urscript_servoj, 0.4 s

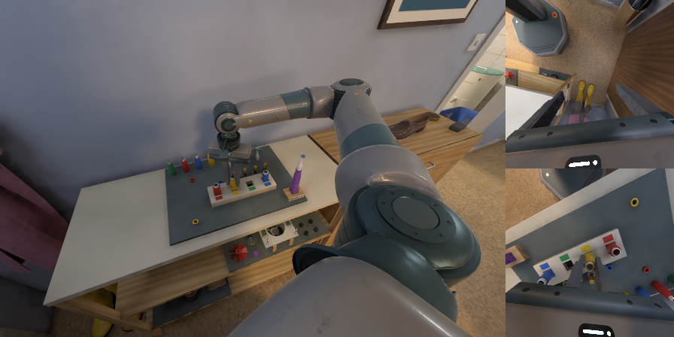R joints 85 63 -92 121 -95 86 -65, 499 -333 75, 0 0 -100, 83 56 0, 24. L joints -17 118 17 113 114 -78 29, 471 480 257, 0 0 -100, 0 100 0, 128. Torso joints 709. Base. Head -44 44. Camera 113 -57 598, 51 -50 -70, -70 -72 0
servoj([1.4836, 1.0913, -1.6061, 2.1177, -1.6641, 1.4927, -1.1306]) # right
rq_move(207) # right
servoj([-0.3021, 2.0568, 0.2973, 1.9735, 1.9875, -1.3589, 0.5047]) # left
rq_move(0) # left
set_torso([0.709])
set_base([0.000, 0.000, 0.0000])
set_head([-0.7696, 0.7690])

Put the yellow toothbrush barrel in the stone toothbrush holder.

servoj([1.4717, 1.0906, -1.6102, 2.1165, -1.6758, 1.4827, -1.1307]) # right
rq_move(255) # right
set_base([0.000, 0.000, 0.0004])
